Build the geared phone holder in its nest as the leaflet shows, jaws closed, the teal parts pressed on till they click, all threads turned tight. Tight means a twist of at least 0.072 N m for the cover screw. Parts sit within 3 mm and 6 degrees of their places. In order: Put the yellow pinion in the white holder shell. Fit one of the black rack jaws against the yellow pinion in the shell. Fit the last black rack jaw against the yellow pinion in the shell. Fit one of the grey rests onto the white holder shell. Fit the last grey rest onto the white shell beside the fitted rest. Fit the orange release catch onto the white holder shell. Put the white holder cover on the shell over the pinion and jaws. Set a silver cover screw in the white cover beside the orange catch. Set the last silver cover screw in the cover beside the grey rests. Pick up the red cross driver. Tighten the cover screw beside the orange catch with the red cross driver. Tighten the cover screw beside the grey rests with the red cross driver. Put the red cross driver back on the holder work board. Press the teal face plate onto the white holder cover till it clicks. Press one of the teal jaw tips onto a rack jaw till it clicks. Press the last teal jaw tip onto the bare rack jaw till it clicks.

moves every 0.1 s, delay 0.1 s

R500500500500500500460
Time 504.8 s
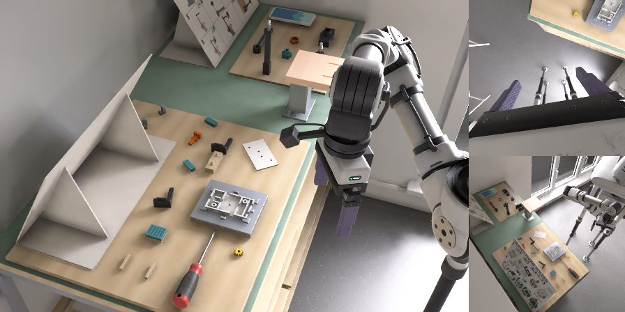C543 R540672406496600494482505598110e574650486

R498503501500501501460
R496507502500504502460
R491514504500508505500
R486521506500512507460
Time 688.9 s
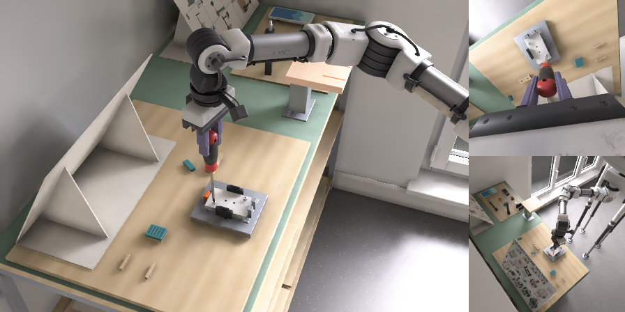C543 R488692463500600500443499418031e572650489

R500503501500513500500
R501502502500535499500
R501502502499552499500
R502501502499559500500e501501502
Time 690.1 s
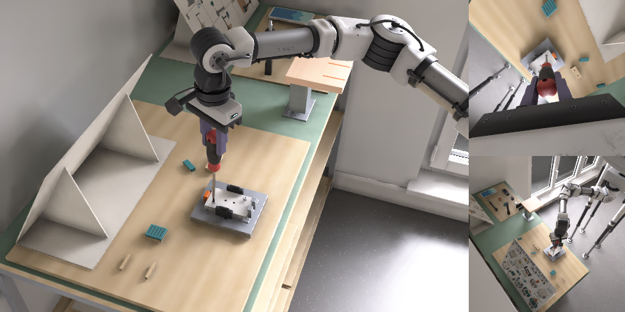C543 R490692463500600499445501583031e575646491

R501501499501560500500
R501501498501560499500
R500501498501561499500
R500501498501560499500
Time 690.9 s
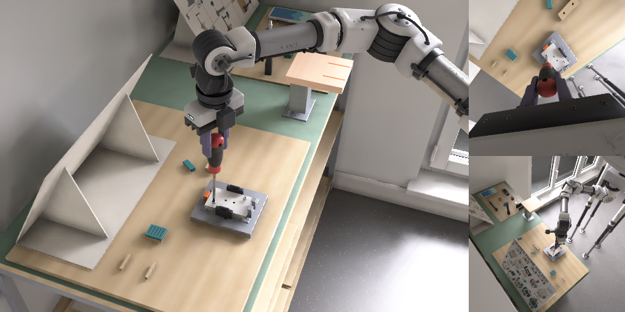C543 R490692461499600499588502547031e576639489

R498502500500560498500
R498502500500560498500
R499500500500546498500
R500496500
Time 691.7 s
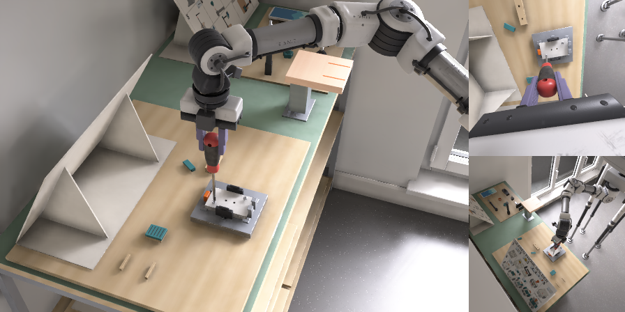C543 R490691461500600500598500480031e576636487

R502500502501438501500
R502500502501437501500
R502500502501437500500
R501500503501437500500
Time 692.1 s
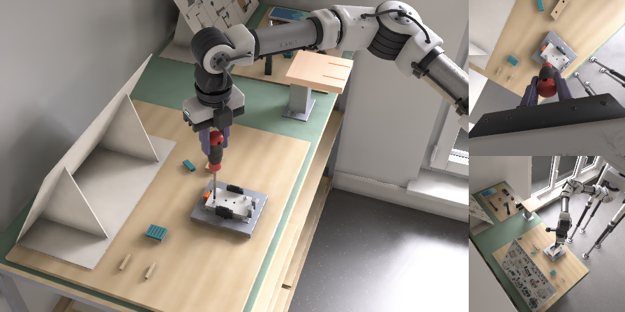C543 R491691462500600500579500561031e576639489

R500500503501438500500
R499500503500438500500
R499499503500437500500
R498500503501437500500
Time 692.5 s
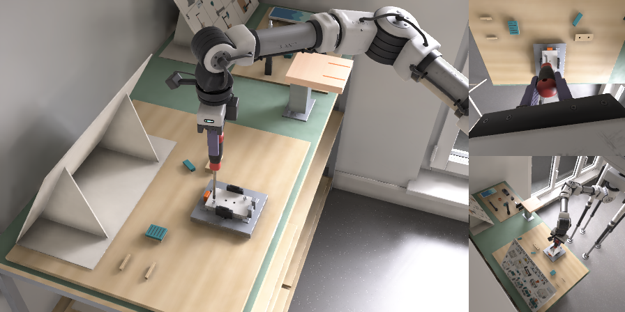C543 R491691463500600500494500600031e576644490

R498500502501437501500
R497500501501437500500
R497499501501437500500
R497500500500437500500
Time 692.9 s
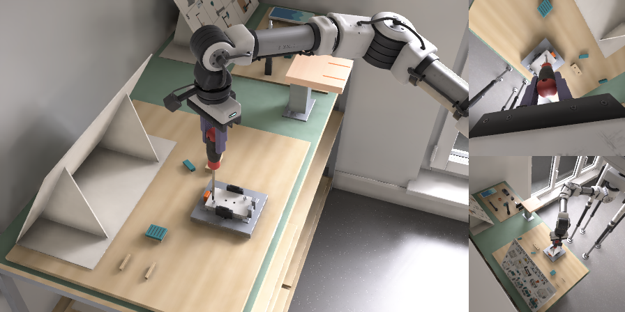C543 R490691464500600500420500560031e574646490

R497500500500437500500
R497500500501438500500
R497499498501438500500
R498500497501437500500
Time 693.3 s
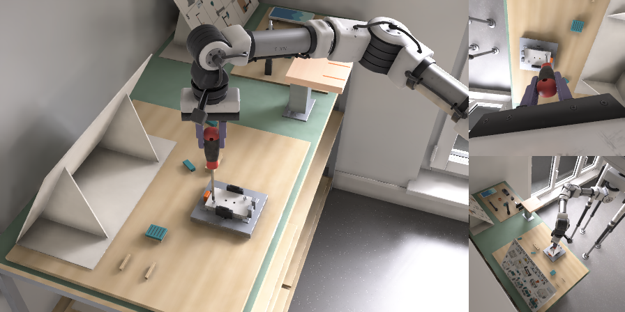C543 R489691464500600500403500478031e573648489

R498500497500437500500
R499500497500437501500
R500500498500450500500
R500502499501473500500
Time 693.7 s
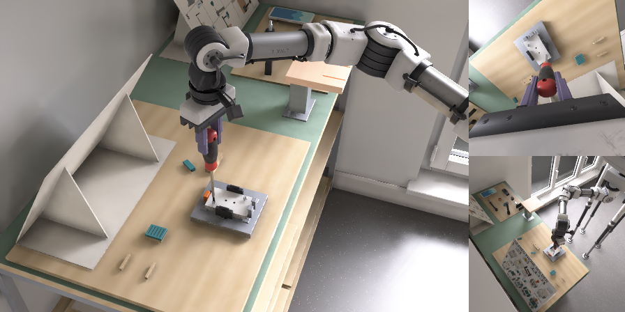C543 R488691462500600499454499411031e572650489

R500504500500500500500
R500505501500521500500
R501503502500525500500
R500502500500515500500
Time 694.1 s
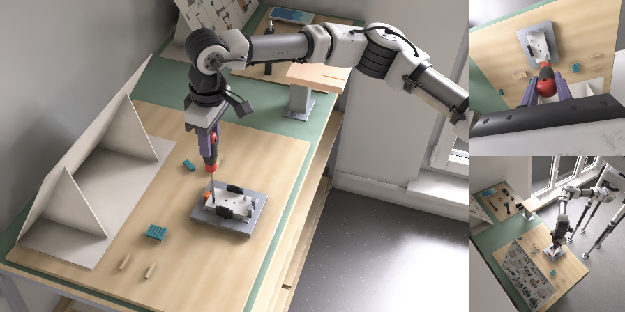C543 R488692463500600500450500413031e572650489

R500501500
hold
hold
R500502501499523500500e500503501
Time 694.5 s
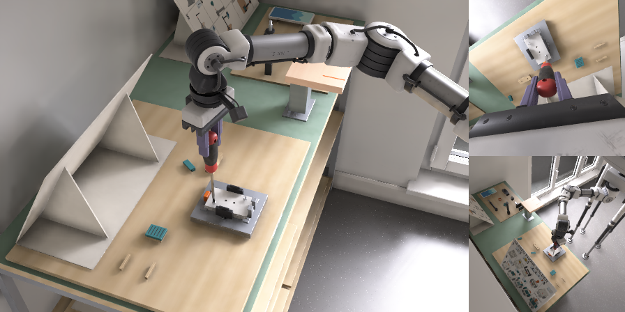C543 R488692463500600500443500418031e572650489

R501502502499546500500
R501502502499560500500
R502502502499560500500
R502502502499561500500
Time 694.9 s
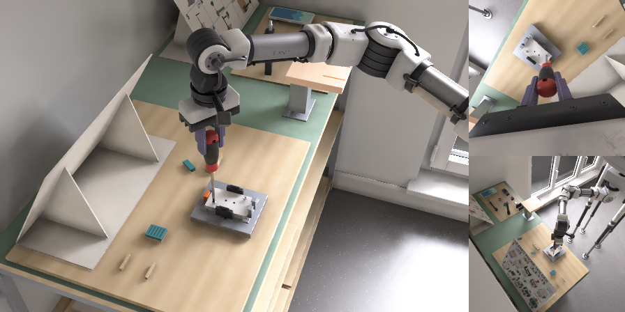C543 R489692463500600500407500464031e573650490

R502502501500561500500
R502502501500561500500
R502502500500560500500
R502502500500560500500
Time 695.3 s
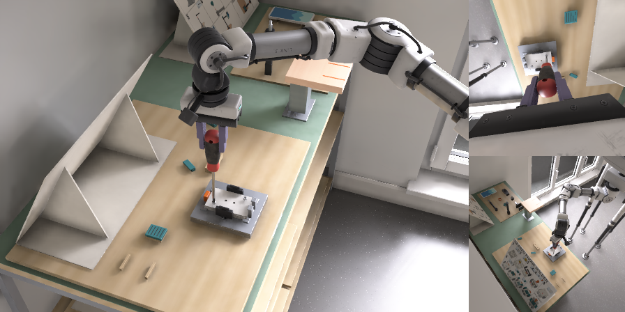C543 R490692464500600499411501545031e574648491

R502502500500561500500e503498502
R502502499501561500500
R502502499501561500500
R501502499501561499500
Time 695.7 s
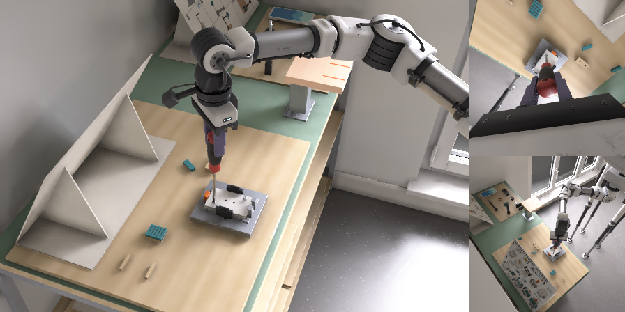C543 R491692463500600499473501596031e575646491

R501502499500561499500
R500502498501561499500
R500502498501560499500
R499502498501560498500
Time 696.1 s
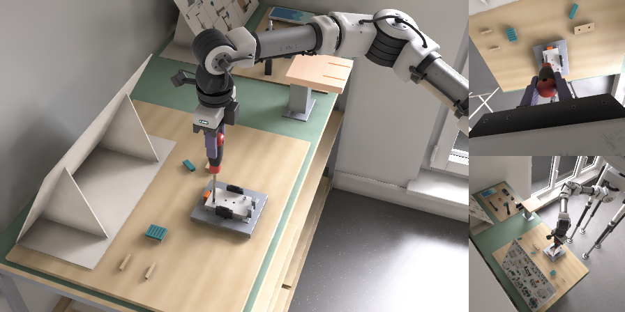C543 R491692462499600499544501590031e576644491

R499502499500561498500
R499502499500561498500
R499502499500561498500
R498502499500560498500
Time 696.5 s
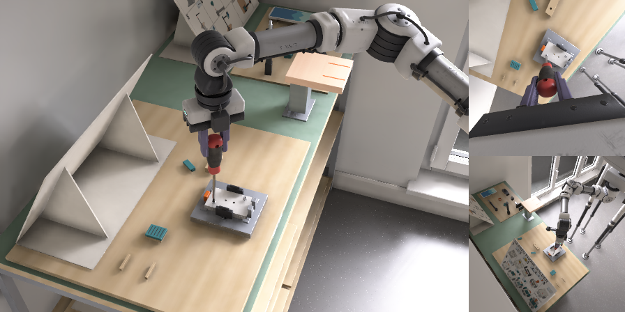C543 R490692461499600499596501528031e576640489

R498501500500556498500
R499498500500535498500
R501495501500508498500
R502495501501475499500
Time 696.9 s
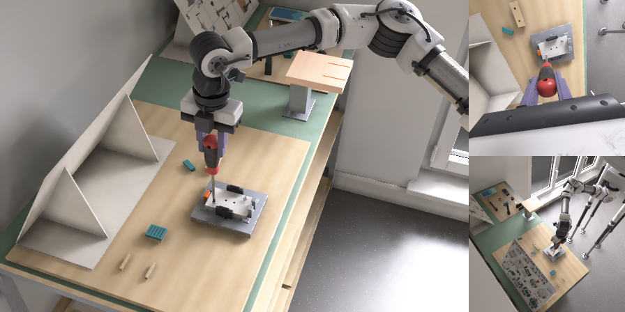C543 R489692461499600500591501458031e576636487

R504497501501452499500
R504499501502440499500
R503500502502438499500
R503500503502437499500
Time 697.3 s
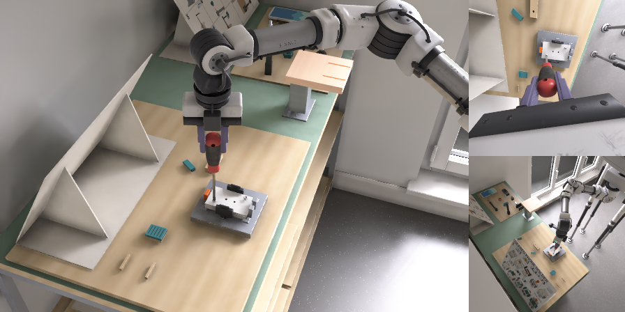C543 R490691461499600500598501522031e576639489

R503500504501437500500
R502499504501437500500
R501500504502437500500
R500500504502437500500
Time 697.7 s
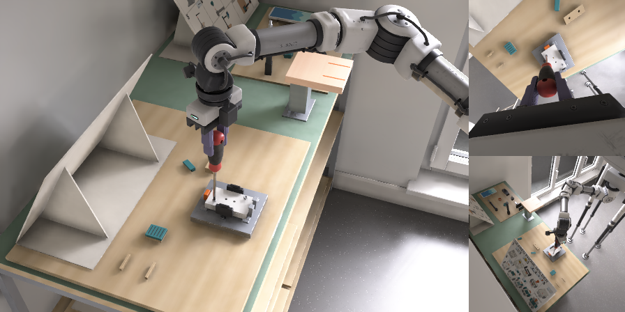C543 R491691462500600499546501589031e576643490

R499500504502437500500
R498500503502438500500
R498500503502438501500
R497500502502437501500
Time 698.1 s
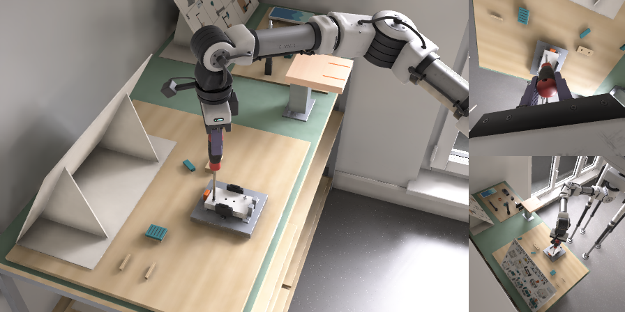C543 R491691463500600499472501596031e575645490

R497500502501437501500
R496499501501437501500
R496499500501437501500
R496499499501437501500
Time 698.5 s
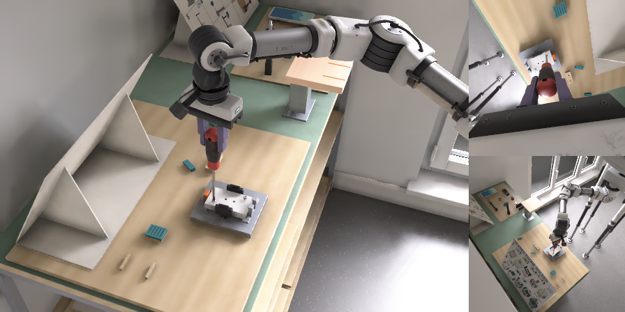C543 R489691464501600500405501531031e574648490

R497500498501437501500
R497500498500437501500
R498499497500437501500
R499499497500438501500
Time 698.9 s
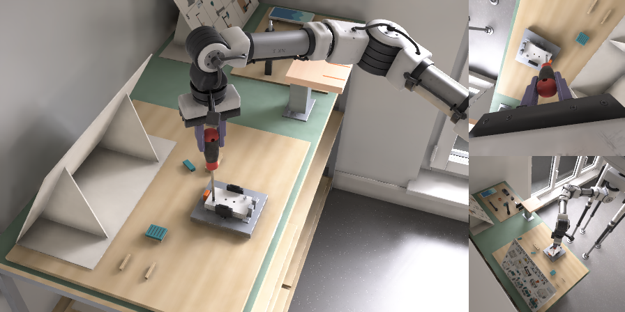C543 R488691463500600500410500456031e573649489

R500500497501442501500
R500502498501461500500
R500503499500486499500
R500504501500512499500e499505500
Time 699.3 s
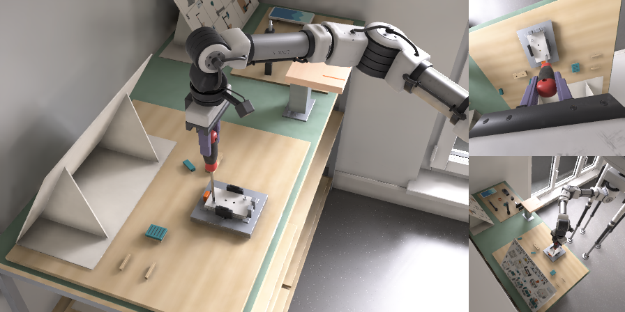C543 R488691462499600500464500407031e572650489

R500504502500526500500
R500503501499521500500
hold
R500503500500502500500
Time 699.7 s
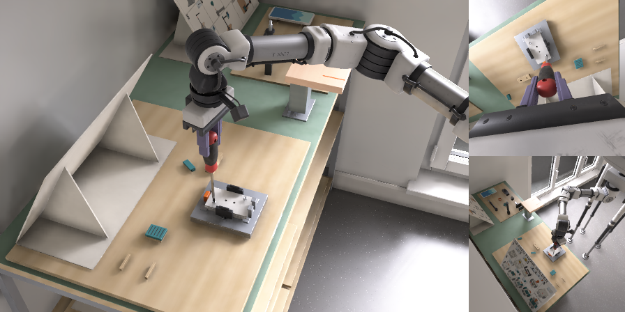C543 R488692463500600500444500417031e572652489

hold
hold
hold
R500503501499523500500
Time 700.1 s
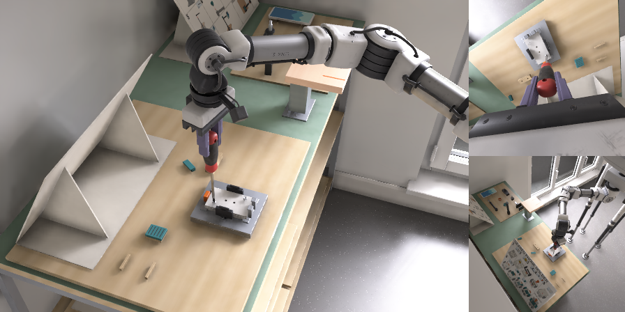C543 R488692463500600500443500418031e572651489

R500502502499546500500
R501502503499560500500
R501502502499561500500
R502501502499560500500
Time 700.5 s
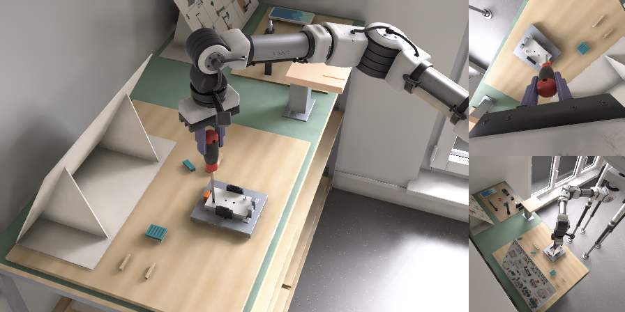C543 R488692463500600500411500455031e573651490

R503501501500560500500
R503501501500560500500
R503501501500560500500
R502501500500560500500
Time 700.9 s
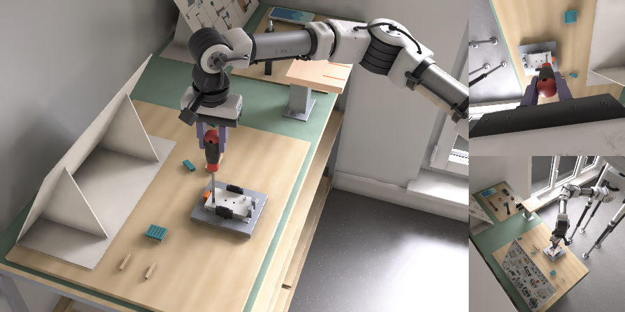C543 R490692464500600499411500545031e574648491

R502501499500560500500
R502501499501560500500
R502501499501560500500e503497501
R501501499501560500500
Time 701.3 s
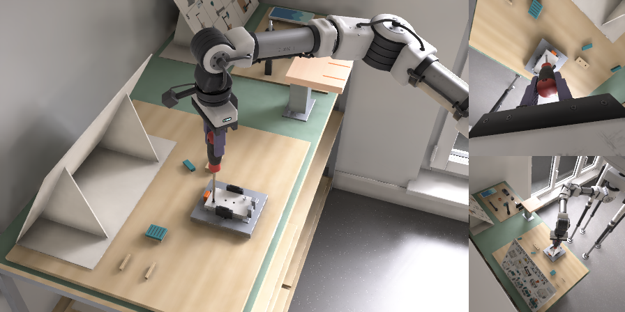C543 R491692463500600499473501596031e575646491

R500501498500560499500
R500501498501560499500
R500501498501560499500
R499501498501560499500
